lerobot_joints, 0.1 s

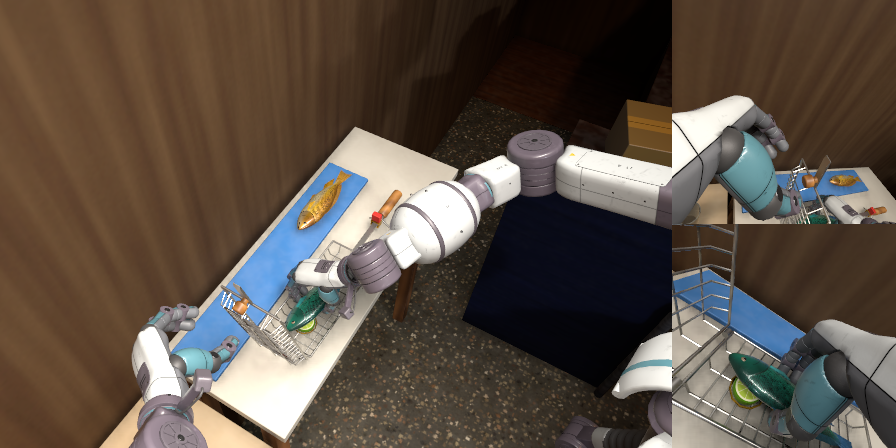R joints 91 9 -89 90 31 -76 76, 728 228 41, 6 1 -100, 98 18 6, 48, tips 21 24 153, 33 94 155, 9 92 154. L joints 75 92 -48 96 -46 46 -163, 666 520 389, 14 -80 -59, -99 -16 -1, 58, tips 21 -19 153, 30 -97 154, 6 -97 154. Torso joints 491. Base. Camera 260 701 1167, 40 -47 -79, -75 -66 1
{"right_j1.pos": 91.1, "right_j2.pos": 8.5, "right_j3.pos": -88.6, "right_j4.pos": 89.8, "right_j5.pos": 30.5, "right_j6.pos": -76.4, "right_j7.pos": 76.2, "right_grip.pos": 40, "right_thumb_x.pos": 20.8, "right_thumb_y.pos": 24.3, "right_thumb_z.pos": 153.1, "right_index_x.pos": 33.3, "right_index_y.pos": 93.6, "right_index_z.pos": 154.6, "right_middle_x.pos": 9.1, "right_middle_y.pos": 91.5, "right_middle_z.pos": 154.0, "left_j1.pos": 75.0, "left_j2.pos": 91.9, "left_j3.pos": -48.0, "left_j4.pos": 96.2, "left_j5.pos": -46.5, "left_j6.pos": 45.6, "left_j7.pos": -162.8, "left_grip.pos": 49, "left_thumb_x.pos": 21.0, "left_thumb_y.pos": -18.8, "left_thumb_z.pos": 153.0, "left_index_x.pos": 29.7, "left_index_y.pos": -97.3, "left_index_z.pos": 154.3, "left_middle_x.pos": 6.0, "left_middle_y.pos": -97.3, "left_middle_z.pos": 154.4, "t1.pos": 490.7, "forward.pos": 0.0, "left.pos": 0.0, "turn_left.pos": 0.0}

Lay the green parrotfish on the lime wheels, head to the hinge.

{"right_j1.pos": 92.4, "right_j2.pos": 8.7, "right_j3.pos": -88.6, "right_j4.pos": 90.5, "right_j5.pos": 31.8, "right_j6.pos": -77.0, "right_j7.pos": 76.2, "right_grip.pos": 46, "right_thumb_x.pos": 20.8, "right_thumb_y.pos": 18.3, "right_thumb_z.pos": 153.1, "right_index_x.pos": 33.3, "right_index_y.pos": 97.6, "right_index_z.pos": 154.6, "right_middle_x.pos": 9.1, "right_middle_y.pos": 96.6, "right_middle_z.pos": 154.0, "left_j1.pos": 74.9, "left_j2.pos": 92.0, "left_j3.pos": -48.0, "left_j4.pos": 96.3, "left_j5.pos": -46.5, "left_j6.pos": 45.5, "left_j7.pos": -162.8, "left_grip.pos": 49, "left_thumb_x.pos": 20.9, "left_thumb_y.pos": -18.8, "left_thumb_z.pos": 153.1, "left_index_x.pos": 29.7, "left_index_y.pos": -96.5, "left_index_z.pos": 154.7, "left_middle_x.pos": 6.0, "left_middle_y.pos": -97.1, "left_middle_z.pos": 154.3, "t1.pos": 490.8, "forward.pos": 0.1, "left.pos": 0.0, "turn_left.pos": 0.0}
